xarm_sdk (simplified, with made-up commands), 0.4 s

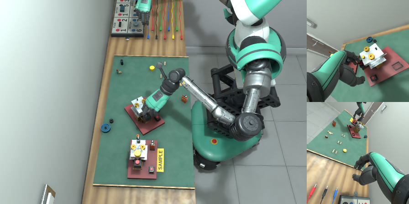R 550 -183 194, 0 0 -100, 22 97 0, 19, tips 15 30 124, 24 64 125, 6 64 125, -10 40 66, -22 39 59. L 504 356 132, 0 0 -100, -83 -56 0, 49, tips 15 -15 124, 24 -78 125, 6 -79 125, -10 -40 66, -21 -39 60. Base. Camera 483 1014 1157, 2 -57 -82, -100 -2 0
right.set_servo_cartesian([550.3, -183.0, 193.6, 180.0, 0.1, 167.0])
right.set_gripper_position(168)
right.move_thumb(14.9, 29.8, 124.3)
right.move_index(23.6, 63.8, 125.2)
right.move_middle(6.3, 63.9, 124.8)
right.move_ring(-9.8, 40.0, 65.8)
right.move_little(-21.7, 38.7, 59.3)
left.set_servo_cartesian([504.2, 355.7, 132.3, 179.9, 0.0, -55.9])
left.set_gripper_position(430)
left.move_thumb(15.0, -14.9, 124.5)
left.move_index(24.0, -78.5, 125.2)
left.move_middle(6.0, -78.6, 124.9)
left.move_ring(-9.7, -40.4, 66.3)
left.move_little(-21.4, -38.7, 59.9)
base.move(0.0, 0.0, 0.0)

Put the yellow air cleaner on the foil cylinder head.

right.set_servo_cartesian([551.1, -182.4, 193.0, 180.0, 0.0, 167.0])
right.set_gripper_position(167)
right.move_thumb(14.9, 29.3, 123.4)
right.move_index(24.0, 63.6, 125.2)
right.move_middle(6.3, 63.5, 124.8)
right.move_ring(-9.9, 40.5, 65.3)
right.move_little(-21.5, 38.6, 59.2)
left.set_servo_cartesian([503.3, 356.8, 119.6, 177.7, 0.8, -55.9])
left.set_gripper_position(432)
left.move_thumb(15.0, -15.0, 124.5)
left.move_index(23.8, -78.7, 125.1)
left.move_middle(6.0, -78.7, 124.9)
left.move_little(-21.2, -38.6, 59.9)
